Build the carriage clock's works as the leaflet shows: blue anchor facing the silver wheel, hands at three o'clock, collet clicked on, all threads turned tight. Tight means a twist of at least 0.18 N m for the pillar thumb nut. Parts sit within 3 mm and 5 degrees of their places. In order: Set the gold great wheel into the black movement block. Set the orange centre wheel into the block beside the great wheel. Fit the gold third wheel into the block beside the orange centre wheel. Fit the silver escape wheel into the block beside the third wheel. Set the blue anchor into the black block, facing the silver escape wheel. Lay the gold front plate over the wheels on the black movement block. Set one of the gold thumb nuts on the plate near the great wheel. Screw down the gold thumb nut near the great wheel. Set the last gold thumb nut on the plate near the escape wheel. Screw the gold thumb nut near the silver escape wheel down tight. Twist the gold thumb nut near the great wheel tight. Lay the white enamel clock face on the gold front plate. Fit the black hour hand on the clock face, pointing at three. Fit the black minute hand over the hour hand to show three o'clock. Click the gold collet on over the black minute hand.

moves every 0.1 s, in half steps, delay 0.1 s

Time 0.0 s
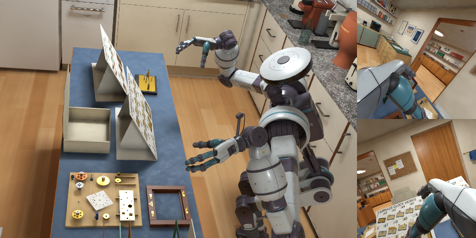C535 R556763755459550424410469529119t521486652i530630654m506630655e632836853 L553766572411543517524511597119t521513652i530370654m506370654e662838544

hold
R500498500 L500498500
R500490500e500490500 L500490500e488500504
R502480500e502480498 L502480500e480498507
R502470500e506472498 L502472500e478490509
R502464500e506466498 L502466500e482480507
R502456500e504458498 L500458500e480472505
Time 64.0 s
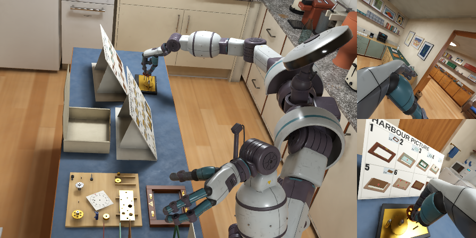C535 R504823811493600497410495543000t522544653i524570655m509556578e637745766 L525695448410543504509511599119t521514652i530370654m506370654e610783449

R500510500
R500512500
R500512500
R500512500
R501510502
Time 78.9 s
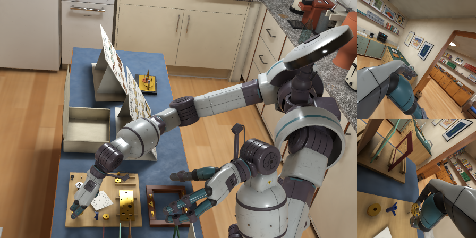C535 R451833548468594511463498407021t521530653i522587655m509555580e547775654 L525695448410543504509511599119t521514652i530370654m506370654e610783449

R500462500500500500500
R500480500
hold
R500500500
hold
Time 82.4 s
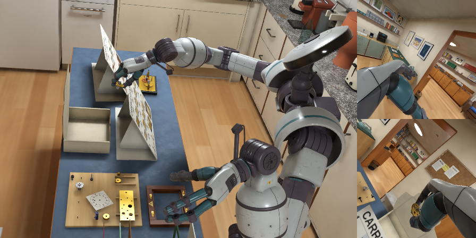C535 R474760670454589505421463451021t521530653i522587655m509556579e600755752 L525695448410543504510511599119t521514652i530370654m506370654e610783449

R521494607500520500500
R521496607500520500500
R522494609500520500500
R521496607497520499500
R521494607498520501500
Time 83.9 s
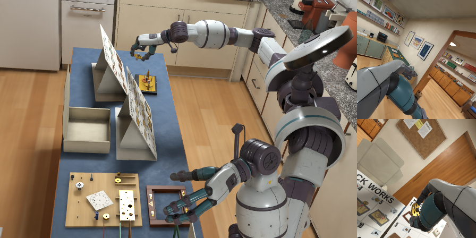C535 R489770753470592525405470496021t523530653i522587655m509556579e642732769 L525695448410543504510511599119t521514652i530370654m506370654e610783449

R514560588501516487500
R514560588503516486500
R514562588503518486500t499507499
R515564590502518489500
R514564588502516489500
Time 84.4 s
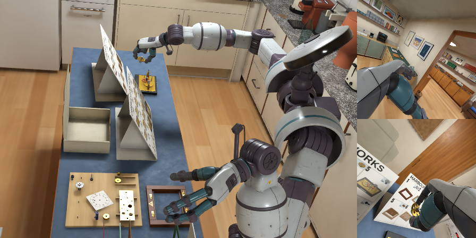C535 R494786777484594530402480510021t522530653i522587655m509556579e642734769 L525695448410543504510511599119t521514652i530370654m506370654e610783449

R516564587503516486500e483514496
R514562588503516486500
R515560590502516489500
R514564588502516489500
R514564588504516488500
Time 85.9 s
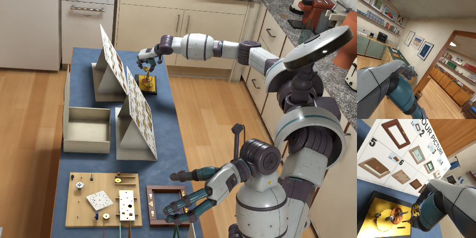C535 R501822816510594534406498533021t522530653i522587655m509556579e630749764 L525695448410543504509511599119t521514652i530370654m506370654e610783449

R499500498498500501500
R499504498
R499508498498500501500
R499512498498500501500
R499512498498500501500
R500512500
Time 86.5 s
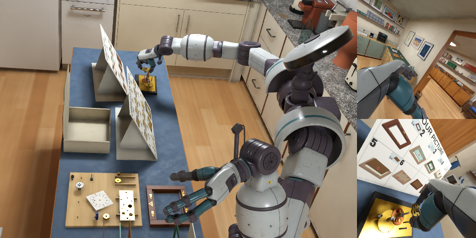C535 R501823816509594532406498533021t522530653i522587655m509556579e630749764 L525695448410543504509511599119t521514652i530370654m506370654e610783449

R500510500
R500510500
R500510500
R501508502
R499504503
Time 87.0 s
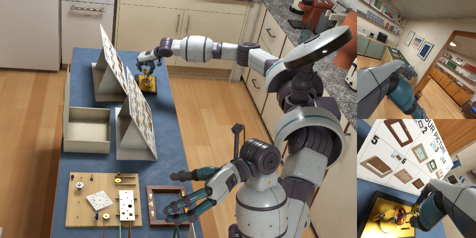C535 R501826816509594532406498533021t522530653i522587655m509556579e629751763 L525695448410543504509511599119t521514652i530370654m506370654e610783449

R499502503
R499502503
R499502503
R499504503
hold
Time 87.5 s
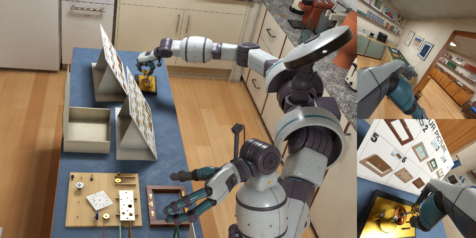C535 R500827817509594532406498533021t522530653i522587655m509556579e629751763 L525695448410543504509511599119t521514652i530370654m506370654e610783449

R500504500
R500506500
R500506500t500505499i501495499
R500506500
R499508498t500503499i501496499
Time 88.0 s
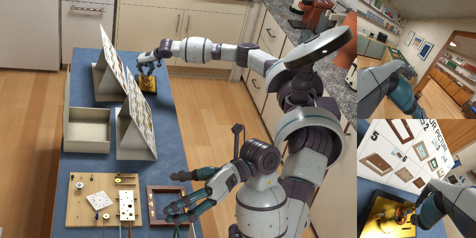C535 R500828817509594532406498533009t522538652i523579654m509556579e628752763 L525695448410543504509511599119t521514652i530370654m506370654e610783449

Rt500502500
Rt499497501i499503501m500498514
R500500500t499499502i499502502
Rt499501501i499501501
Rt500504500i500497500
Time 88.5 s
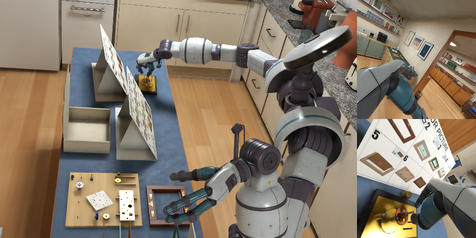C535 R500829817509594532406498533009t522538653i523580654m509553590e628752763 L525695448410543504509511599119t521514652i530370654m506370654e610783449

Rt500505500i501495500m500501501
Rt500505500
Ri501496500
Rt500504500i500495500
Rt500504500
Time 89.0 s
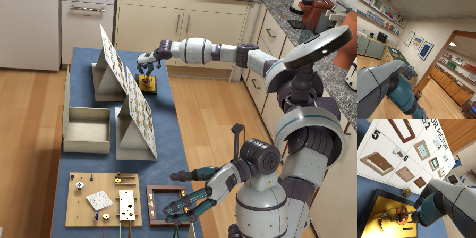C535 R500829817509594532406498533000t521544653i524575655m509554593e628752763 L525695448410543504509511599119t521514652i530370654m506370654e610783449

Rt500504500i500496500
Rt500504500i501495500
R500492500t500495500i500503500
R500470500t500489500i499508500
R500450500498502501500t500485500i498512500
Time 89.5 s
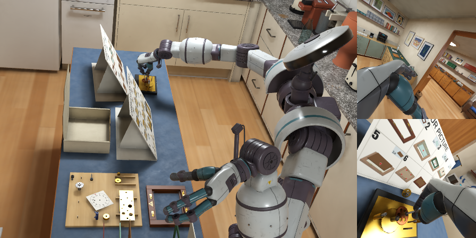C535 R500829817509594532406498533000t521548653i525569655m509554593e628752763 L525695448410543504509511599119t521514652i530370654m506370654e610783449

R498444501496508505500t500488500i498512500
R496456500492516510500t500490500i498511500
R491478501488524515500t500490500i499511500
R489494502486528519500t500489500i499511500
R491502501486530519500t500491500i499508500
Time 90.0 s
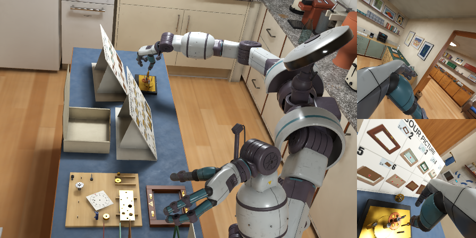C535 R499818816505596526410493543021t521529653i522587655m509555593e630749764 L525695448410543504509511599119t521514652i530370654m506370654e610783449

R491500501487530520500
R491498501487530520500
R493500500486530519500
R491500501486530519500
R491500501487528520500
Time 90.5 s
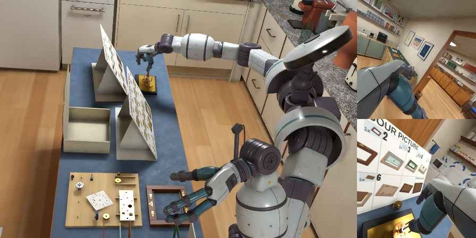C535 R496818816494599513427487567034t521521653i521595655m509555593e630752763 L525695448410543504509511599119t521514652i530370654m506370654e610783449

R490502499487528520500
R492502498487530520500
R492502498486530519500
R493502500486530519500e498508497
R491502501486530519500
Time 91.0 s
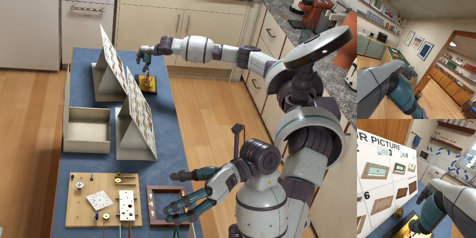C535 R493818816479598504450486586034t521521653i521595655m509555593e630755762 L525695448410543504509511599119t521514652i530370654m506370654e610783449

R490500499487530520500
R492504498487528520500
R492504498486528519500
R492506498486530519500
R489514498486528519500
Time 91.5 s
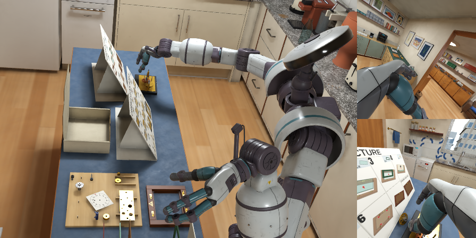C535 R490819815461592499479493598034t521521653i521595655m509555593e629760761 L525695448410543504509511599119t521514652i530370654m506370654e610783449

R486534497489524516500
R483552499491520513500
R483558499494516509500
R484552501495512508500e476528482
R487548499497510507500
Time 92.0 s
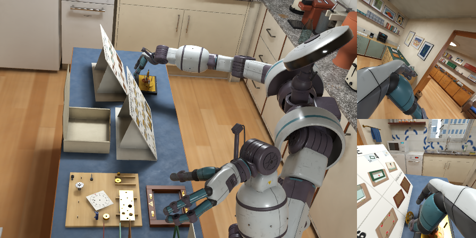C535 R486828815450587499498500600034t521521653i521595655m509555593e625767756 L525695448410543504509511599119t521514652i530370654m506370654e610783449

R491538501498508504500
R494520499
R498504501
hold
hold
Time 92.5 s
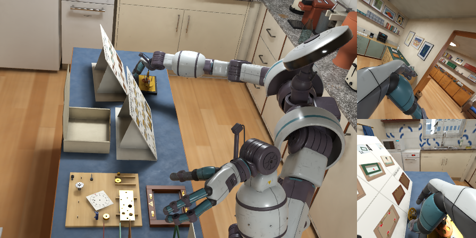C535 R484835815447585500503502600034t521521653i521595655m509555593e621771754 L525695448410543504509511599119t521514652i530370654m506370654e610783449

hold
R495510503
R489520505
R486526504
R489522505
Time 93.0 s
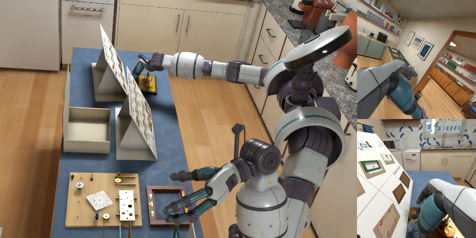C535 R482838815448585500503502600034t521521653i521595655m509555593e618773752 L525695448410543504509511599119t521514652i530370654m506370654e610783449

R492522503
R493518500499502503500
R494516502
R493516500
hold
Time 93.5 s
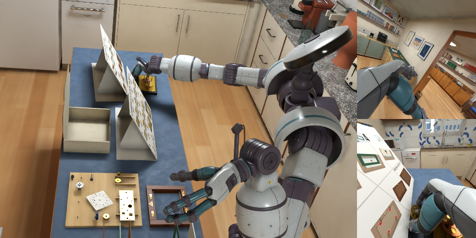C535 R481843816447585500504503600034t521521653i521595655m509555593e615775750 L525695448410543504509511599119t521514652i530370654m506370654e610783449

hold
R500500500
hold
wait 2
Rt500505500i500495500
Rt501507500i501494500
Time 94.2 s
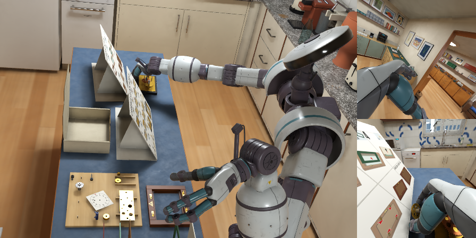C535 R480844816447585500504503600034t521521653i521595655m509555593e614776749 L525695448410543504509511599119t521514652i530370654m506370654e610783449

Ri501494500
Rt500505500i501493500
Rt500504500i501494500
Rt500504500i501494500
Rt500501499i500497499
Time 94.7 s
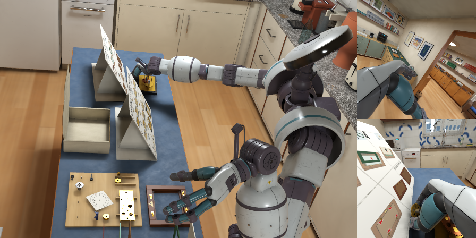C535 R480844816447585500504503600022t522528653i523586655m509555593e614776749 L525695448410543504509511599119t521514652i530370654m506370654e610783449

Rt500505499i500494499m500500497
Ri500495499m500499496
Rm500499496
Rt500503500i500498500m500500496
Rt500501500m500500496
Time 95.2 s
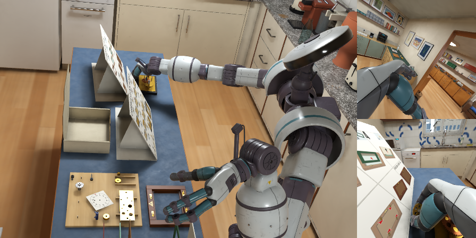C535 R480844816447585500504503600013t522533653i523579654m509554590e614776749 L525695448410543504509511599119t521514652i530370654m506370654e610783449

Rt500502500
Ri500498500m500500498
Rt500503500
Ri501497500
Rt500504499
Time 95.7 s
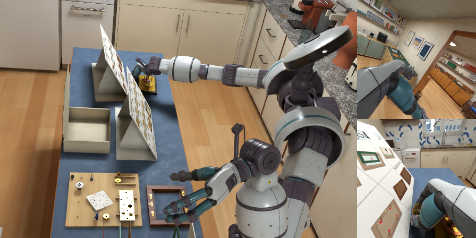C535 R480844816447585500504503600013t522534653i523578655m509554585e614776749 L525695448410543504509511599119t521514652i530370654m506370654e610783449

Ri501496499
Rt500505499i500496499
hold
Rm500500499
hold
R500498500t500505499i500496499
R500492500m500501499
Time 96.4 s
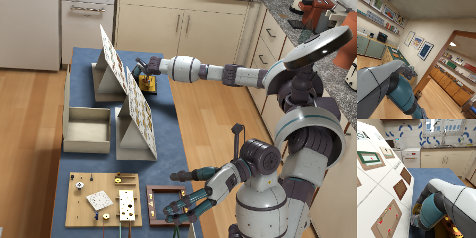C535 R480844816447585500504503600012t522534653i524578655m509554585e614776749 L525695448410543504509511599119t521514652i530370654m506370654e610783449

R501486502i501495499
R501482502m500500499
R500480500i500499500m500500499
R499476498m500499500
R499474498t499498501i499503501m499500510
